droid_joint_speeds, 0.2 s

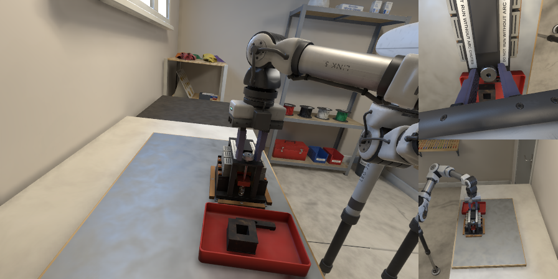R joints -78 112 71 119 62 95 35, 612 84 152, 0 0 -100, -99 -17 0, 34. Torso joints 556. Base. Camera 706 539 364, 0 -93 -38, -99 -5 10

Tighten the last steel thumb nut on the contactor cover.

[0.02, -0.07, -0.03, 0.00, 0.03, 0.05, -2.28, 0.69, -0.003, 0.000, 0.000, 0.00]
